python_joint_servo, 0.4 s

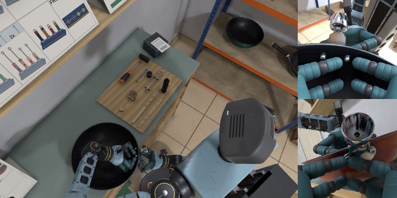R joints -28 -6 -45 86 149 -37 -65, 264 197 63, 58 75 31, 81 -49 -31, 0, tips 19 -7 109, 19 8 109, -19 6 110, -19 -7 114. L joints 84 76 -117 113 -45 69 168, 268 198 61, -48 -67 -57, -86 49 14, 13, tips 19 14 109, 19 -14 109, -19 -13 109, -19 13 109. Torso joints 726. Base. Camera 105 348 1090, 32 -34 -88, -60 -80 9
right.servo_j([-0.492, -0.103, -0.788, 1.506, 2.606, -0.653, -1.133])
right.gripper.move(0.000)
right.move_thumb(0.019, -0.007, 0.109)
right.move_index(0.019, 0.008, 0.109)
right.move_middle(-0.019, 0.006, 0.110)
right.move_ring(-0.019, -0.007, 0.114)
left.servo_j([1.466, 1.332, -2.042, 1.976, -0.785, 1.209, 2.928])
left.gripper.move(0.013)
left.move_thumb(0.019, 0.014, 0.109)
left.move_index(0.019, -0.014, 0.109)
left.move_middle(-0.019, -0.013, 0.109)
left.move_ring(-0.019, 0.013, 0.109)
torso.move(0.726)
base.move(0.000, 0.000, 0.000)

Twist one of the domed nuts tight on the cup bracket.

right.move_thumb(0.019, -0.004, 0.107)
right.move_index(0.019, 0.002, 0.105)
right.move_middle(-0.019, 0.004, 0.109)
right.move_ring(-0.019, -0.004, 0.112)
left.servo_j([1.469, 1.296, -2.041, 1.952, -0.781, 1.241, 2.942])
left.gripper.move(0.000)
left.move_thumb(0.019, 0.006, 0.109)
left.move_index(0.019, -0.006, 0.109)
left.move_middle(-0.019, -0.006, 0.109)
left.move_ring(-0.019, 0.005, 0.110)
